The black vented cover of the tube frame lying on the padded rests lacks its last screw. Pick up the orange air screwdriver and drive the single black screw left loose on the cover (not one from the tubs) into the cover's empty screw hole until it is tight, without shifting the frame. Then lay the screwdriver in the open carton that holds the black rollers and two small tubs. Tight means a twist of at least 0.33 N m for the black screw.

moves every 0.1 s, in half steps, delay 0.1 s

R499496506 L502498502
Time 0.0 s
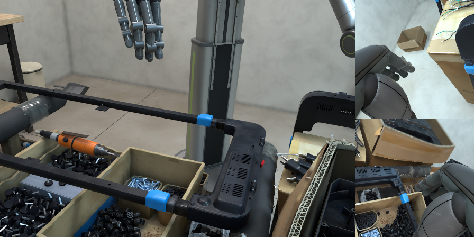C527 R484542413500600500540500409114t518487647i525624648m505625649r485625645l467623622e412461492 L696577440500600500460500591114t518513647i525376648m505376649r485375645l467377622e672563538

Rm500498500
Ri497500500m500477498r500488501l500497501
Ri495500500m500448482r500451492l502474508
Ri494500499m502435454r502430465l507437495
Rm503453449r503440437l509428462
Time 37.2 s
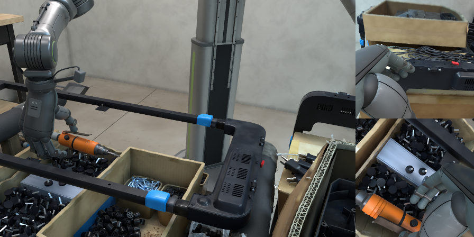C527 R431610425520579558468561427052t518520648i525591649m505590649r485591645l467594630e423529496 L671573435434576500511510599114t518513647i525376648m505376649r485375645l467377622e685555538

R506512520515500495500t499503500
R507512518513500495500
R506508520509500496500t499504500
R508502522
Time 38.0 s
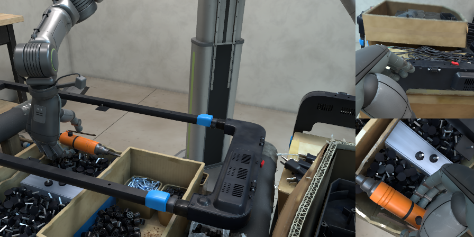C527 R433612431523572565471569434049t517524648i525591649m505590649r485591645l467594630e425532496 L671573435434576500511510599114t518513647i525376648m505376649r485375645l467377622e685555538

Rt500501500i500498500m500498500r500498500
Rt500505500i500495500m500495500r500494500l500496500
Rt500505500
Rt500504500i500495500m500495500r500494500l500496500
Rt500499500i500495500m500495500r500494500l500496500
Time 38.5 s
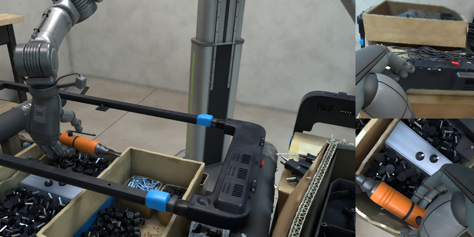C527 R433612430523572565471569434043t518526648i525586649m505586649r485586645l467591630e425532496 L671573435434576500511510599114t518513647i525376648m505376649r485375645l467377622e685555538

Rt500503500i500498500m500499500l500494500
Rt501513498i500495499m500498499r500498499l500494500
Rt502523495i500491498m500497499r500497499
Rt502524494i500490497m500496498r500496499
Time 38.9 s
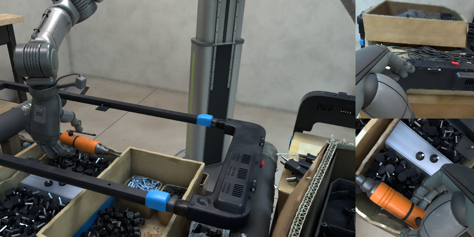C527 R433612431523572565471569434040t518526648i525584649m505585649r485584645l467584630e425532496 L671573435434576500511510599114t518513647i525376648m505376649r485375645l467377622e685555538

Rt502524494i500487497m500493498r500496499
Rl500498500
hold
hold
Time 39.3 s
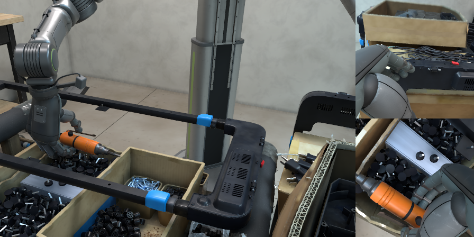C527 R433612431523572565471569434038t518528648i525584649m505584649r485584645l467582630e425532496 L671573435434576500511510599114t518513647i525376648m505376649r485375645l467377622e685555538

R502480502
R502458502
R505426505
R513402509
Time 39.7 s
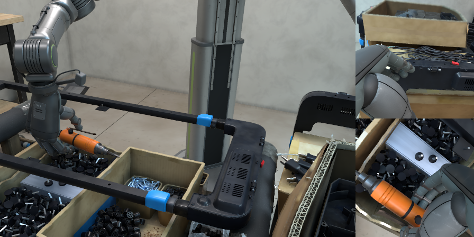C527 R434609430523572565471569434039t520529648i525586650m505585649r485583645l467582630e424530496 L671573434434576500511510599114t518513647i525376648m505376649r485375645l467377622e685555538

R521380508498498502500t498521494i500484496
R530372502497494505500
R538382481491486513500
R545400460486478520500
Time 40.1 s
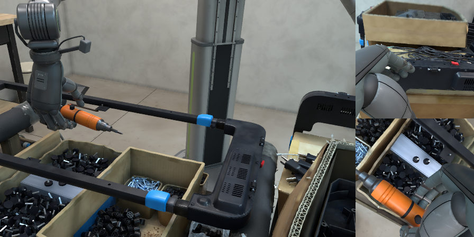C527 R437590431520574564470567432038t520529648i525586649m505585649r485583645l467582630e416517497 L671573435434575500511510599114t518513647i525376648m505376649r485375645l467377622e685555538

R548418442483472523500
R550430437483470525500t497521494
R552438437482468527500
R553442439480468527500
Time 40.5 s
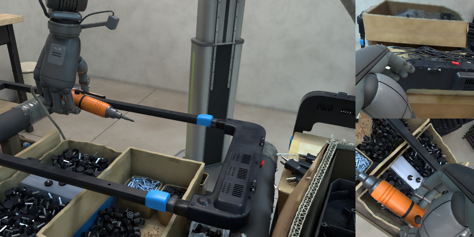C527 R444577421498581558473556421038t520529648i525586649m505585649r485583645l467582630e418512491 L671574434434576500511510599114t518513647i525376648m505376649r485375645l467377622e685555538

R555442440480468527500
R559442441480470527500
R562444443480470527500
R562446443480470527500
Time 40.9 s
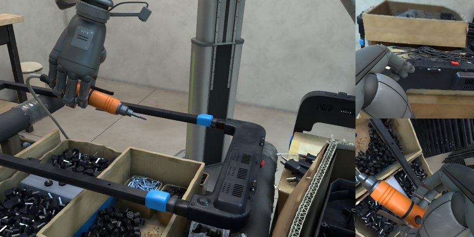C527 R452568409474585546481542411038t519529648i525585649m505585649r485583645l467582630e426520482 L671573435435576500511510599114t518513647i525376648m505376649r485375645l467377622e685556538

R564448446480468527500t496521494i499485497
R566450448480468527500
R571454453480468527500
R573458453480470527500
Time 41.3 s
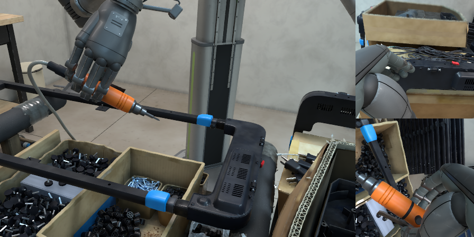C527 R462560398453584529493529404038t518528648i524585650m505585649r485583645l467582630e438529474 L671573434435576500511510599114t518513647i525376648m505376649r485375645l467377622e685556538

R574460456480470529500
R574462456480470529500
R576466458480468529500
R577470463480468529500
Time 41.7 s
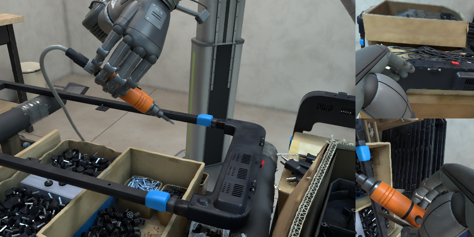C527 R474553389436577509507517402038t518528648i524585650m505584649r485583645l467582630e454541468 L671574434434576500511510599114t518513647i525376648m505376649r485375645l467377622e685556538

R579474465480468529500
R580478467480468529500
R580480467480468527500
R582484470478468526500
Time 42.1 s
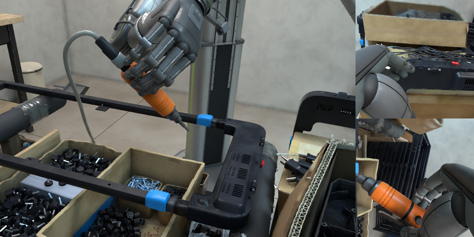C527 R487549381425564487524509403038t518528648i524585650m505584649r485583645l467582630e471551467 L671573435434576500511510599114t518513647i525376648m505376649r485375645l467377622e685556538

R581490474478470526500
R582494476478470528500
R582500480480468529500
R582502480480468529500
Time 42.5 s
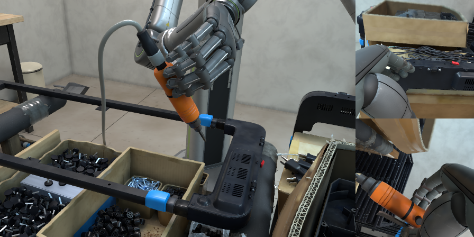C527 R501548374420549466540502408038t518528648i524584650m505584649r485583645l467582630e487561471 L671574435434576500511510599114t518513647i525376648m505376649r485375645l467377622e685556538

R581506482480468529500
R581508482480468527500
R580512486480468527500
R578518487480468527500
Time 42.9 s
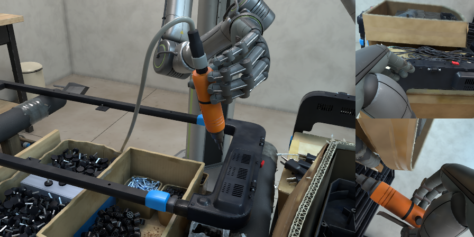C527 R516549369421530446557500418038t518528648i524584650m505584649r485583645l467582630e500569479 L671574435434576500511510599114t518513647i525376648m505376649r485375645l467377622e685556538

R578522489478468526500
R578524489478468526500
R573532490480468527500
R567538493483472523500
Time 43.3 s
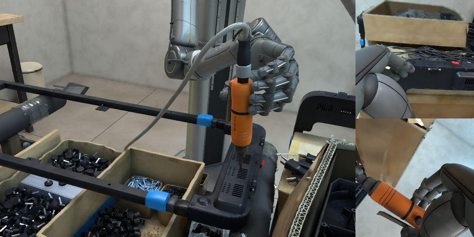C527 R530552366429510430571502429038t518528648i524584650m505584649r485583645l467582630e508574488 L672574435434576500511510599114t518513647i525376648m505376649r485375645l467377622e685556538

R546540495489480516500
R523538498
R506524501497494504500t496522494i500487497r501497499
R500510502
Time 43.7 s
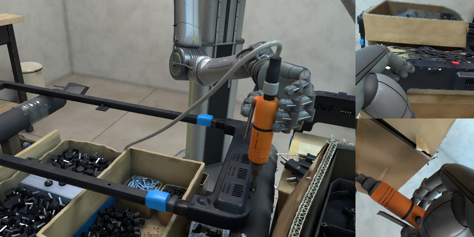C527 R538559364437499422577504437038t518528648i524584650m505584649r485583645l467582630e512577494 L672574435434575500511510599114t518513647i525376648m505376649r485375645l467377622e685556538

hold
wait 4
R498494502
hold
hold
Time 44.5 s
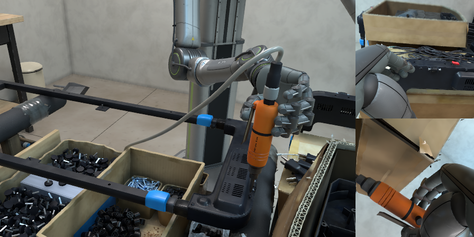C527 R538560364438498422578504438038t517528648i525584649m505584649r486584645l467582630e511577495 L672574435434575500511510599114t518513647i525376648m505376649r485375645l467377622e685556538

hold
R503498507
R504502509
R505504507
R501502504
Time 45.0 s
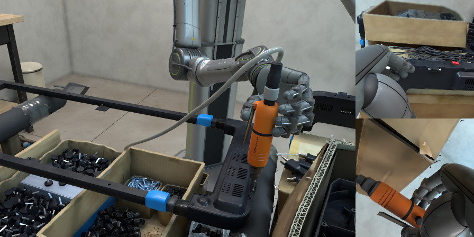C527 R538561365438498422578504438038t517528648i525584649m505584649r486584645l467582630e511577495 L672574435434575500511510599114t518513647i525376648m505376649r485375645l467377622e685556538

R500502502
R497504504
hold
hold
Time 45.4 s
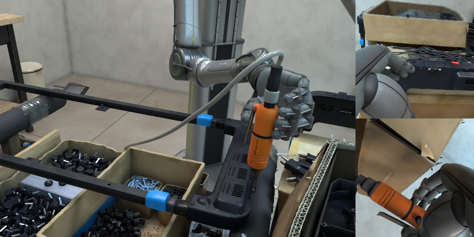C527 R538562365438498422578504438038t517528648i525584649m505584649r486584645l467582630e512577496 L672574435434575500511510599114t518513647i525376648m505376649r485375645l467377622e685556538

R500496502
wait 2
R500498502t500534489i499480494m501490497r500495499
R500502502t502544483i499474492m501487496r500494499
R499506504t502545482
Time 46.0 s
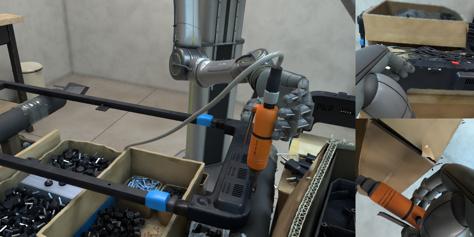C527 R538562365438498422578504438038t517529648i525584649m505584649r486584645l467582630e512577496 L672574435434575500511510599114t518513647i525376648m505376649r485375645l467377622e685556538

R499508504t502544482i500474492m500486496r501493499l500498500
Ri500474491
R498506502m500486495r501492498
R500496500
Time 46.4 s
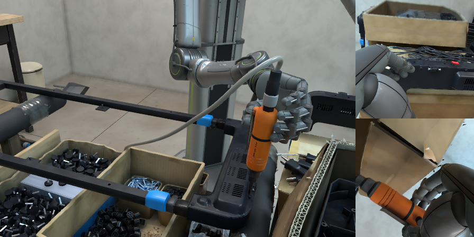C527 R538564365438498422578505438034t517531647i525583649m505583649r486583645l467580630e512578496 L672574435434575500511510599114t518513647i525376648m505376649r485375645l467377622e685556538

R500498502
R499502504
R499504504
R500508502
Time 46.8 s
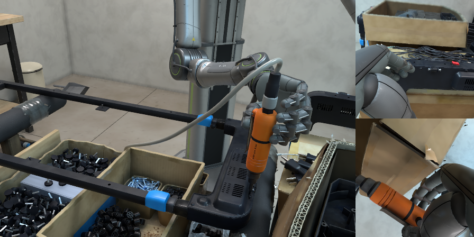C527 R538564365438498422578504438034t517531648i525582649m505583649r486583645l467580630e512578496 L672573435434575500511510599114t518513647i525376648m505376649r485375645l467377622e685556538

hold
R498508502
R496508501
hold
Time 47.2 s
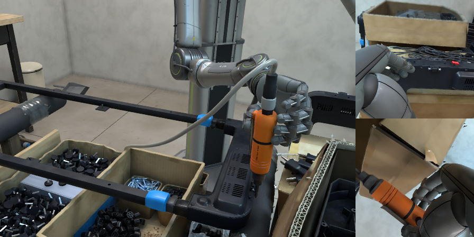C527 R539566365438499422578504438034t520531648i524583649m505582649r486581644l467580630e512578497 L672574435434575500511510599114t518513647i525376648m505376649r485375645l467377622e685556538

hold
hold
R499494504
hold
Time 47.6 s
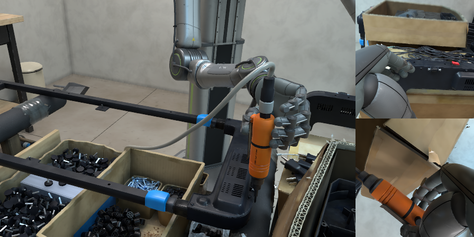C527 R538566365438498422578504438034t520531648i525583649m505582649r486581644l467580630e512578497 L671573435434575500511510599114t518513647i525376648m505376649r485375645l467377622e685556538

hold
hold
hold
Rt498543482r500495499
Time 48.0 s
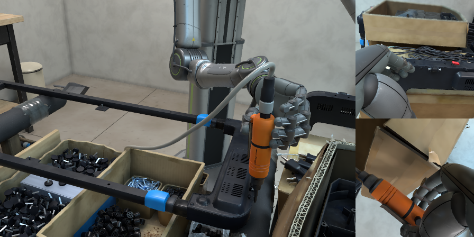C527 R538566365438498422578504438034t520531648i525583649m505582649r486581644l467580630e512578497 L672574435434575500511510599114t518513647i525376648m505376649r485375645l467377622e685556538

hold
hold
hold
hold
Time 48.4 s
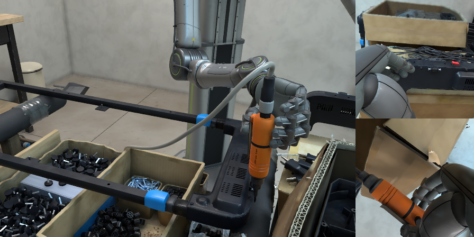C527 R538566365438498422578504438034t520531648i525583649m505582649r486581645l467580630e512578497 L672574435434575500511510599114t518513647i525376648m505376649r485375645l467377622e685556538

hold
Rt497543482
hold
R500490502t495537486i500477494m501489497r500495499
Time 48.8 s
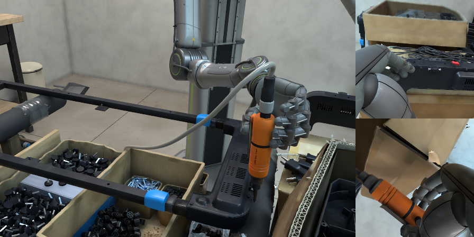C527 R538566365438498422578504438034t520531648i525583649m505582649r486581645l467580630e512578497 L672574435434575500511510599114t518513647i525376648m505376649r485375645l467377622e685556538

R502480502t494532489i500480495m501490497r500496499
R502470502t493529490i500482495m501491497
R500466502t493527491i499482495r500496499
R497470504t494526492i499483496m500492497r500496499
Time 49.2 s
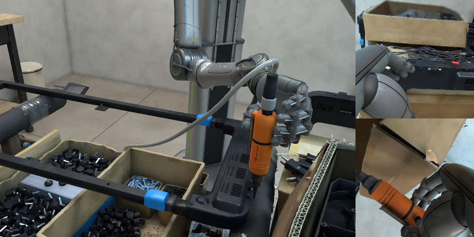C527 R538564365438498422578504438035t518530648i525583649m506583649r486582645l467580630e512578496 L672574435434575500511510599114t518513647i525376648m505376649r485375645l467377622e685556538

R493476505t496526492i499486496r500496499
R493484505t497525493i500487497m500493498
hold
Rt498525493
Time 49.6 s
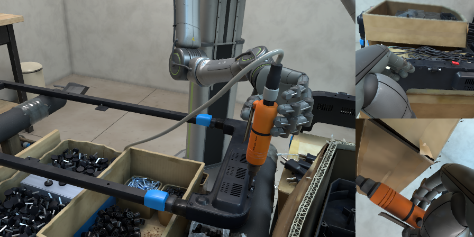C527 R538561365438498422578504438037t515528648i525583649m505583649r485584645l467580630e511577496 L672574435434575500511510599114t518513647i525376648m505376649r485375645l467377622e685556538

hold
Rt498524493i499488497r500496499
hold
Rt499524494
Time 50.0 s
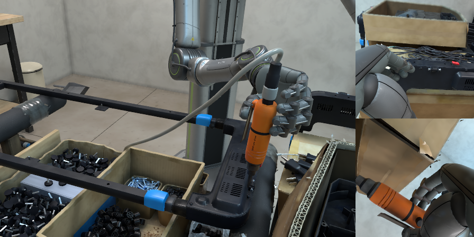C527 R537560365438498422578504438038t516528648i525583649m506583649r485584645l467580630e511577495 L672574435434575500511510599114t518513647i525376648m505376649r485375645l467377622e685556538

hold
R500496500
R500498492
R501500486
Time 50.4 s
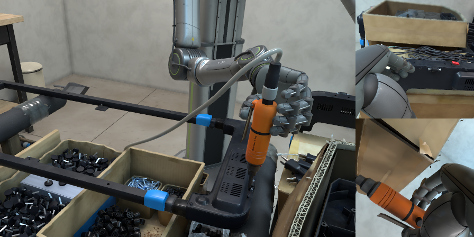C527 R538561365438498422578504438038t516527648i525583649m506583649r485583645l467580630e511577495 L672574435434575500511510599114t518513647i525376648m505376649r485375645l467377622e685556538

R500504490
R499508496
Rt500525494m500493498r500497499
hold
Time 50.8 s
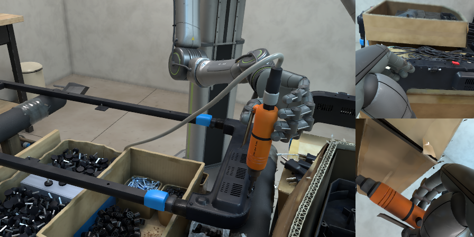C527 R538562363438498422578504438038t516527648i525583649m506583649r485583645l467580630e511577494 L672574435434575500511510599114t518513647i525376648m505376649r485375645l467377622e685556538

hold
hold
R499494504
R499492506
R498492508
